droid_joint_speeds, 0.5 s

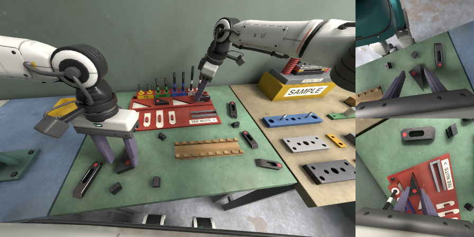R joints 105 14 -110 56 -62 75 -32, 611 -72 52, 7 19 -98, -94 35 0, 35. L joints 122 46 -113 129 -61 81 70, 285 174 52, -21 1 -98, 7 100 -1, 65. Torso joints 276. Base. Head 3 48. Camera 149 4 394, 67 3 -74, 5 -100 0

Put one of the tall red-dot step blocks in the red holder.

[-0.03, 0.01, -0.01, 0.02, -0.02, -0.04, 0.00, 1.00, -0.09, -0.01, -0.06, 0.02, -0.12, -0.08, 0.02, 0.50, 0.000, 0.000, 0.000, 0.000, 0.00, 0.00]
